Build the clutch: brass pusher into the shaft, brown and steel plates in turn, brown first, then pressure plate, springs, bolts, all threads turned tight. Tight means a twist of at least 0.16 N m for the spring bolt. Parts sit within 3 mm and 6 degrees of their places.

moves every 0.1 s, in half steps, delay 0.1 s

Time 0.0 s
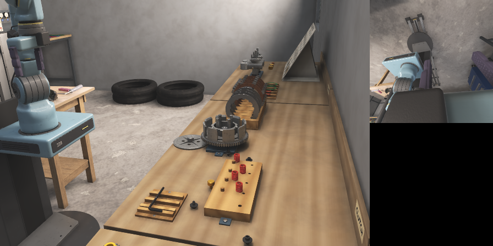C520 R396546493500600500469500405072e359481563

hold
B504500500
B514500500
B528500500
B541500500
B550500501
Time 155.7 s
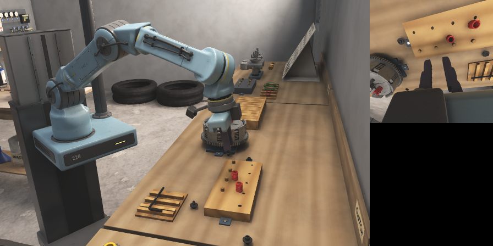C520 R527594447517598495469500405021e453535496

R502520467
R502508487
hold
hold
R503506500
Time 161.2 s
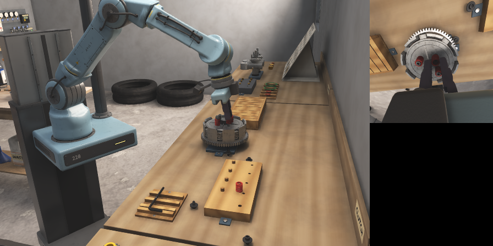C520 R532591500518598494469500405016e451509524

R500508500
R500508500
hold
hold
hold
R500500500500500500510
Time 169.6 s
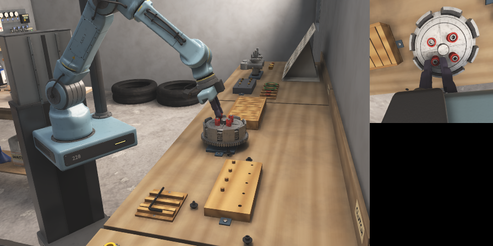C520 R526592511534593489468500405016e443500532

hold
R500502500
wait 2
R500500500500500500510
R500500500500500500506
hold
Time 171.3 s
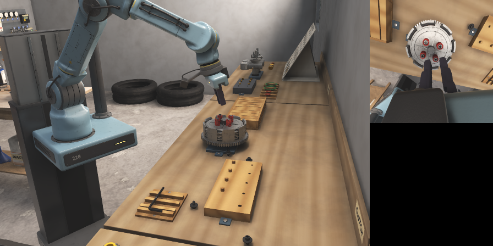C520 R526580501523597498531491405016e439505514

R504510444496426512500
R503518445497426510500
R503536452498422509500
R502554454501420508500
R501570461504422505500
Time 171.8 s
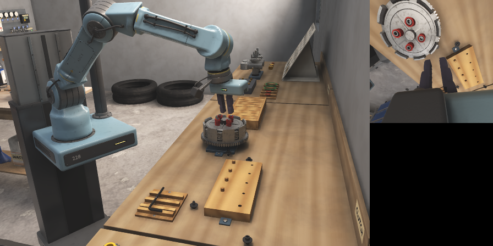C520 R527585486510599509586495450016e446521501

R501584471505426504500
R500576483505440504500
R500558490503458502500
R499530494502476501500
R500512497500490500500
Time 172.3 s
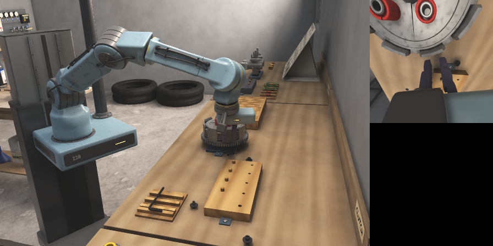C520 R527604480500599516600500502016e452536494

hold
hold
hold
R500506503
R501514506
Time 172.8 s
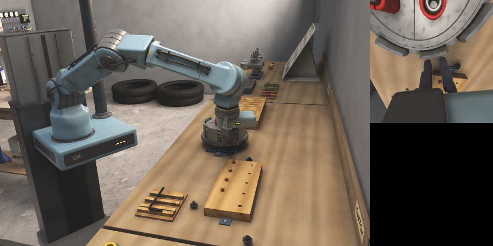C520 R528605480499599515600500505016e452536494

R500524510
R500530510
R501526506
R502518501
R502506501
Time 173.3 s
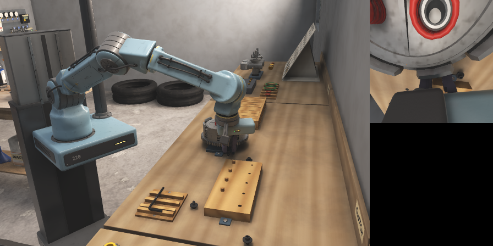C520 R528611482499599516600500505016e453538494

hold
R500500500
R500500500500500500485
hold
hold
hold
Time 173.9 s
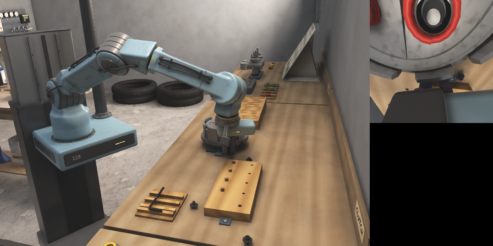C520 R528611482499599515600500504009e453538494

hold
hold
R502492491
R502482484
R500462483
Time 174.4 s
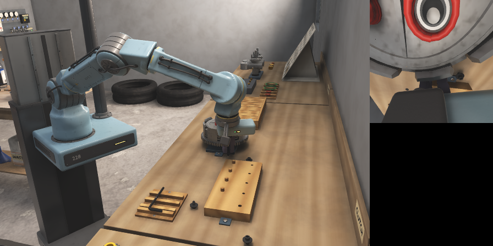C520 R528610480499599515600500505009e453538494

R501442488500496500500
R501420498500482500500
R503410510500468500500
R504410525499456502500
R506418542499448502500
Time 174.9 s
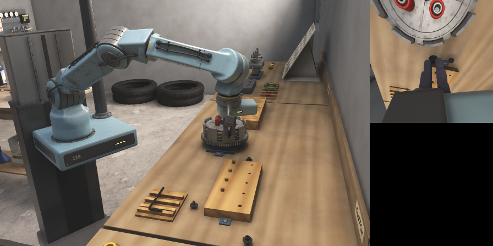C520 R528591480497599515598500522009e454532499

R513444567500448500500
R515476583500450500500
R517504585500456500500
R515522573502464501500e513500517
R510526547502476501500e511508506
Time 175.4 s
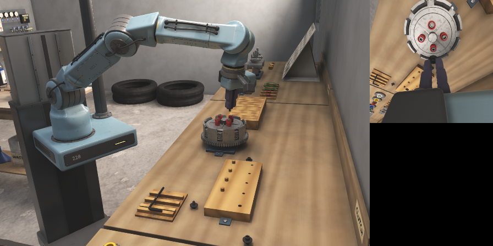C520 R532582500490599512578500563009e458527508

R505524526502486501500
R500514513
hold
hold
hold
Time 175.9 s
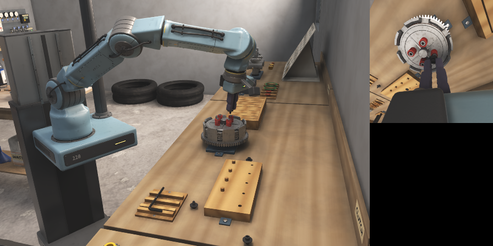C520 R533586505488599511572500570009e459528509

hold
R503502500
R504506501
R503508502
R502508501
R500508500
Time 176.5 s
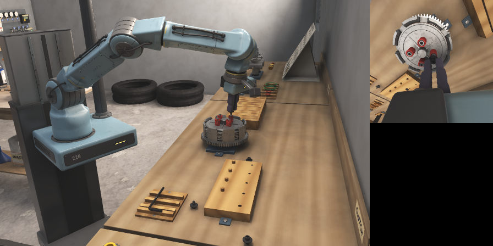C520 R534587505488599511572500570009e459529509

R500508500
R500508500
R500506500
hold
hold
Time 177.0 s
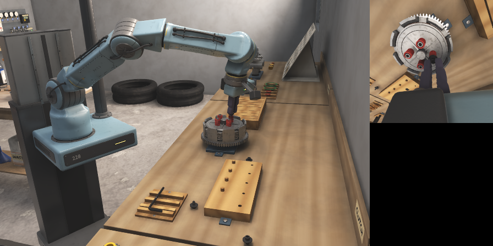C520 R534589505489599511572500570008e459530508

R498502499500500500510
R498502499500500500507
hold
hold
R500500500498500499500
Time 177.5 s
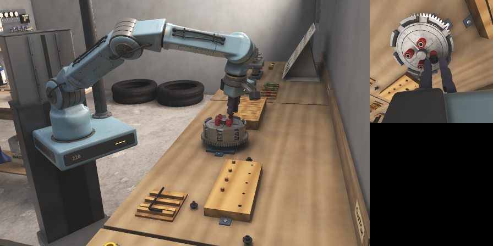C520 R534589505489599512572500570015e459530508

R500500500496500495500
R499498502492500491500
R497494500485500487500
R498496503486500485500
R499500502491500488500
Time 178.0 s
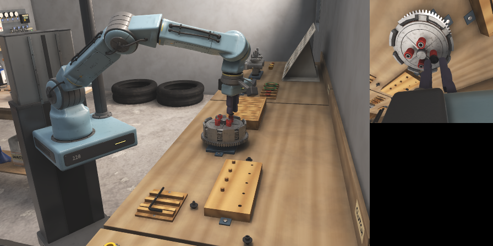C520 R533589505498600502572500570015e454524508

R500502503495500494485
R502500501
R502500501
hold
hold
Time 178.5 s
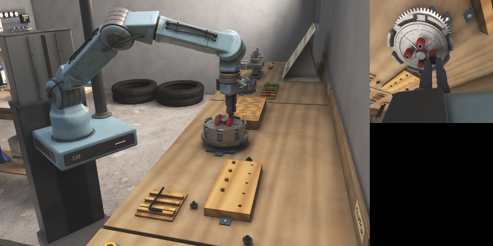C520 R533589506501600500572500570008e453522508

hold
hold
R499502502499542502500
R499502502500584503500
R499502504502598501500
R499502504500602500500
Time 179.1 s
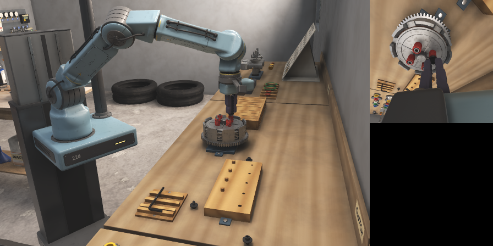C520 R533589506500600500596500527008e454521510

R499502504499600502500
R502502504500598500500e505494514
R502502504500602500500
R504502505500602500500
R504502505500602500500
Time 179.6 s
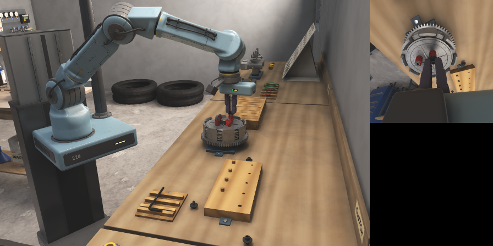C520 R533589507500600500577500436008e455518515

R505502504502604501500
R505502504502604501500
R506502502500604500500
R506502502500606500500
R507502500502606501500
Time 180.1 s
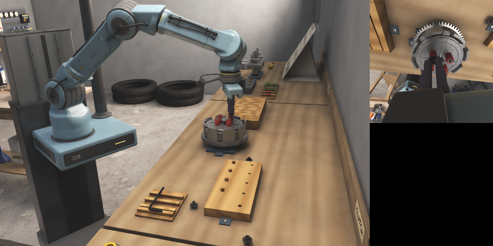C520 R534589507500600500487500401008e457517522

R507502500502608501500e511504516
R506502499500608500500
R507502498500608500500
R505502496500608500500
R505502496500608500500
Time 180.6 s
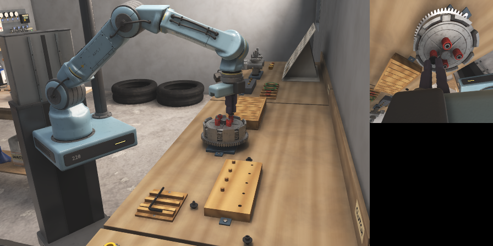C520 R535589507500600500409500460008e460517527

R504502495500610500500
R504502495500610500500
R501502496500610500500
R501502496500610500500
R501502496500610500500
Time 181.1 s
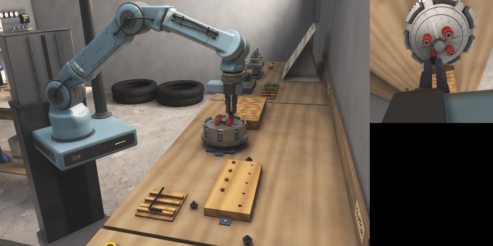C520 R535589506500600500420500559008e463517534

R500502497498610499500
R498502496498610499500
R498504499500608500500
R498504499500608500500e506502522
R497504500498612499500
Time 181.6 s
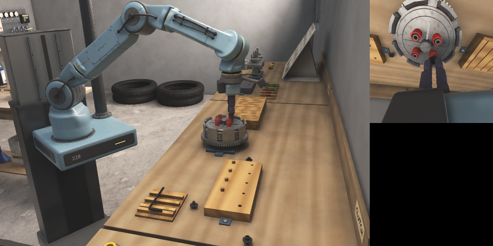C520 R534589505500600500511500599008e465517541

R497504500498610499510
R497502500500574500506
R498502499
R501502498500468500500
R502500497500418500500
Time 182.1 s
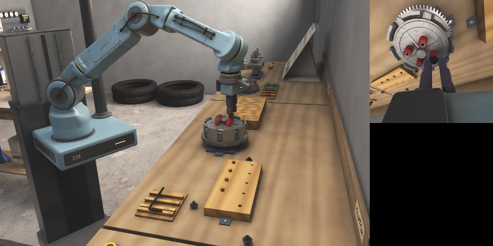C520 R533589505500600500553500585014e466518545

R505500496500394500500
R507500498500390500500
R507500500500390500500
R506500502500390500500
R505500504500390500500
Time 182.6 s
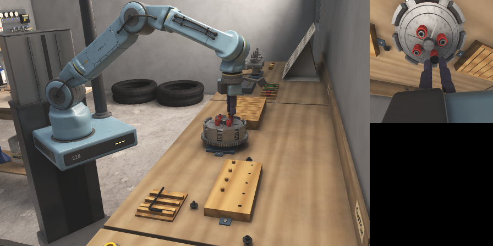C520 R535589505500600500454500589014e464517537

R505498504500390500500
R505498504500392500500
R504500505500392500500
R501500506500390500500
R498500506500390500500
